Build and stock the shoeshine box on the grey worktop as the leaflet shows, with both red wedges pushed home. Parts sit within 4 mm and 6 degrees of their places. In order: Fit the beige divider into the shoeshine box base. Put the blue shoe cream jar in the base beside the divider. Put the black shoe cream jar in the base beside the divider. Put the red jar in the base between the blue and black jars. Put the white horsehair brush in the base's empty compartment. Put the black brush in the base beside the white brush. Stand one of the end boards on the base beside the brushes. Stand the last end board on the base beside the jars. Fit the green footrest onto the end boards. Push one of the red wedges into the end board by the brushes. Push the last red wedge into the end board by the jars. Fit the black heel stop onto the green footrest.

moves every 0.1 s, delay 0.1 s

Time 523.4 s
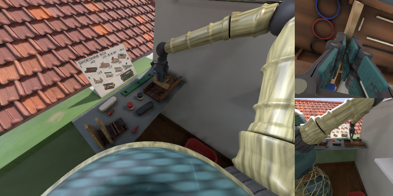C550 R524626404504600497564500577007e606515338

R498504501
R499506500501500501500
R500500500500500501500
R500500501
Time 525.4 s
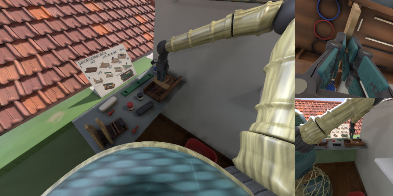C550 R524623404502600498564500577007e607513336

R499503500497500497500
R498504501497500496500
R498505501497501496500
R499505501498501496500
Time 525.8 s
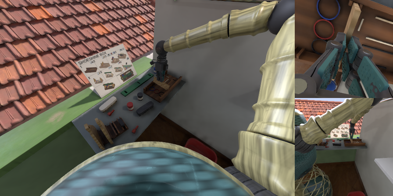C550 R524624405505600495564501577007e603514338

R498505500498500497500
R498505500497500497500
R499505501498500497500
R499506501498500498500
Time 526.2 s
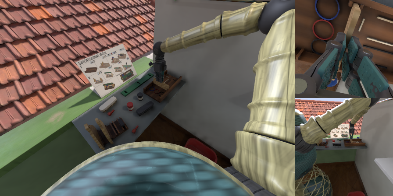C550 R523626405510599491564500576007e598514341

R499505500498500498500
R499504501499500498500e496505505
R499504501499500498500
R499505500
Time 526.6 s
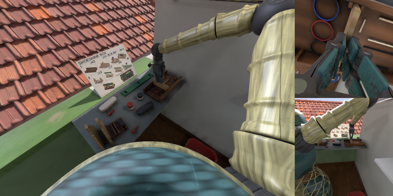C550 R522629406514598488564500576007e596516343

R499505500
R499505500
R499505500
R500504500
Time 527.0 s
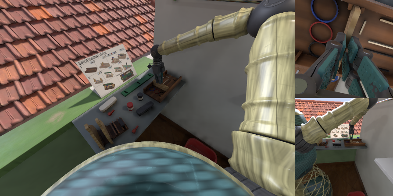C550 R522631406514598487564500576007e595517344

R500503500
R500502499
hold
hold
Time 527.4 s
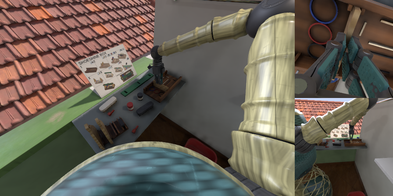C549 R522632406514598488564500576007e594518345

R500500500
hold
hold
hold
R499500500500500500515
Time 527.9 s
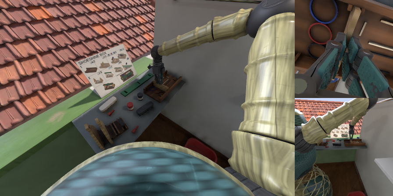C550 R522632406514598488564500576007e595518345

R499501500
R500502499
R500501499
hold
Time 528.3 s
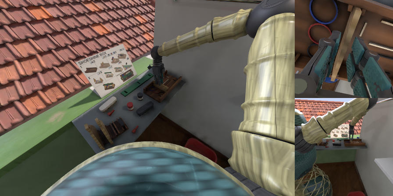C550 R522633406514598488564500576022e595518345

hold
hold
R500492500
R500483502
R499479512
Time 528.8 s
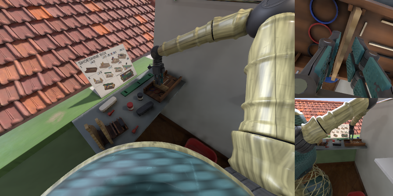C550 R522632406514598488564500576022e595517344

R498481525501499501500e497503503
R498487539502498503500e494511508
R499493547502498503500e490515511
R498495550503498503500e486518514
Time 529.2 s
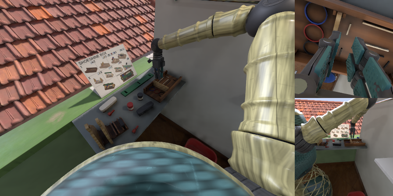C550 R522624417512599489563501577022e593518345

R497497551503498503540e484519514
R497498551504498503540e482521515
R498500551504498503540e481523515
R499501552504498504535e478526516
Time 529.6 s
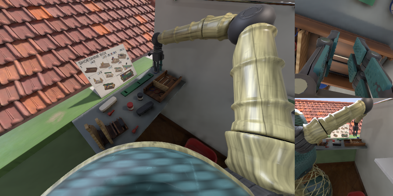C550 R521622439508599493561501579036e586527352

R498503551504498504500e475528516
R497505548504498503500e473529515
R498507542504498502500e473530515
R499510529
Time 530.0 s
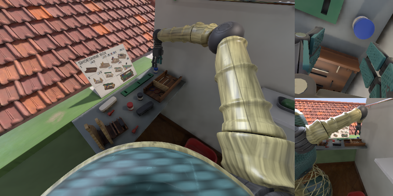C550 R520623461502600497558501581071e575539359

R499510516502500501500
R500505507
hold
hold
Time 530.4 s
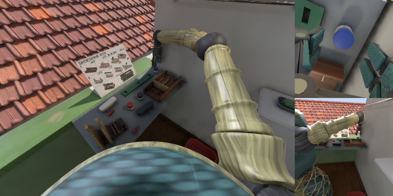C550 R520627470500600499558501582071e568547362

hold
hold
R499509499
R499518499
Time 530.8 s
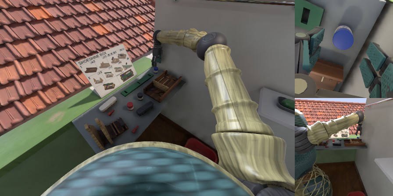C550 R520626470500600500558500582071e569547362

R499523499
R499523500
R499519499
R500512499
